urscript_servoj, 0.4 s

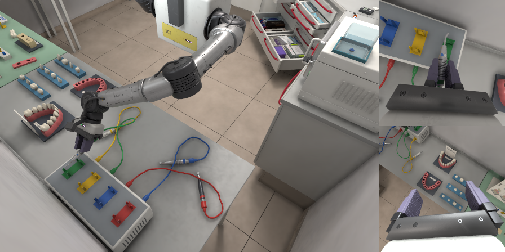R joints 55 117 -33 112 -44 63 -44, 347 -502 1294, 63 41 -67, 67 -72 19, 94. L joints 97 13 -118 77 54 -59 -88, 709 67 978, 69 12 -72, 16 -99 -1, 18. Torso joints 336. Base. Camera 828 646 1688, -49 -38 -79, -63 78 1
servoj([0.9528, 2.0412, -0.5696, 1.9478, -0.7600, 1.1027, -0.7594]) # right
rq_move(0) # right
servoj([1.6934, 0.2242, -2.0535, 1.3396, 0.9457, -1.0310, -1.5316]) # left
rq_move(207) # left
set_torso([0.336])
set_base([0.000, 0.000, 0.0000])

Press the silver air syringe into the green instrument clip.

servoj([0.9538, 2.0412, -0.5722, 1.9488, -0.7602, 1.1011, -0.7604]) # right
servoj([1.5989, 0.1252, -2.0371, 0.9667, 1.0840, -0.7913, -1.8836]) # left
rq_move(254) # left
set_base([0.000, 0.000, -0.0003])
